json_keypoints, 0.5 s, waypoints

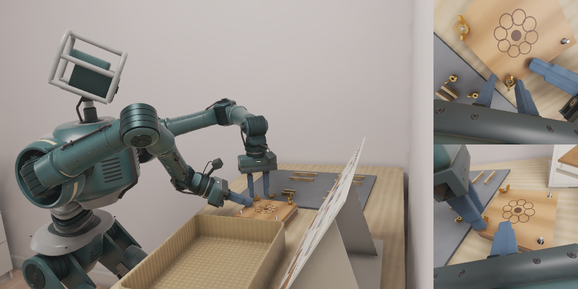R 471 108 48, 82 35 -46, 40 -92 0, 0. L 487 166 59, -1 1 -100, -85 -53 1, 34. Base. Camera 871 -953 493, -41 89 -22, 91 40 -9
{"right": {"points": [372.8, 66.4, 102.9, 466.9, 117.7, 47.9, 474.8, 99.3, 47.9]}, "left": {"points": [488.5, 165.2, 179.1, 464.0, 151.7, 59.4, 510.0, 180.1, 58.9]}, "base": [0.0, 0.0, 0.000]}

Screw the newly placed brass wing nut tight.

{"right": {"points": [374.0, 65.4, 89.4, 464.9, 115.6, 28.3, 472.9, 97.2, 28.4]}, "left": {"points": [492.7, 194.3, 177.1, 468.0, 178.9, 57.6, 512.1, 210.2, 56.7]}}
